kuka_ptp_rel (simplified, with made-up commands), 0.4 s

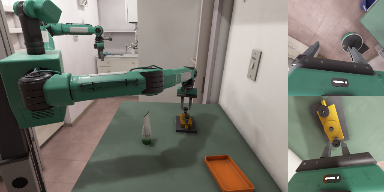R joints 92 12 -101 47 -81 84 163, 786 -129 1099, 0 -1 -100, -77 63 0, 31. L joints 12 120 -5 109 120 -87 15, 418 525 1319, 0 0 -100, 0 -100 0, 110. Torso joints 779. Base. Camera 189 -931 1546, 35 86 -36, 92 -38 -1

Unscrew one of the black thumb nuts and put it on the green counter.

R: PTP_REL {A1 -0.01, A2 0.13, A3 0.08, A4 0.14, A5 0.05, A6 -0.09, A7 0.30}
R: GRIP(0.4)
